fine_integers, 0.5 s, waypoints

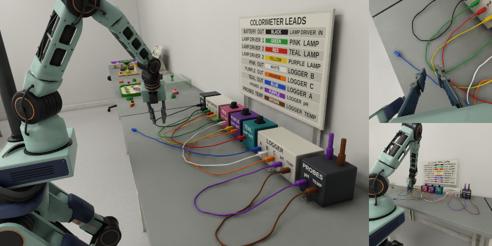R 445 203 875, 12 40 -91, 96 -28 0, 30. Base. Camera 233 -973 1266, 25 91 -33, 95 -29 -7
44510,20306,87546,-22749,-17020,-5050,2988,0,0,0

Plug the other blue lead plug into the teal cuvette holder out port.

35712,33484,85366,-16778,-22026,-3774,2989,-2,-2,0
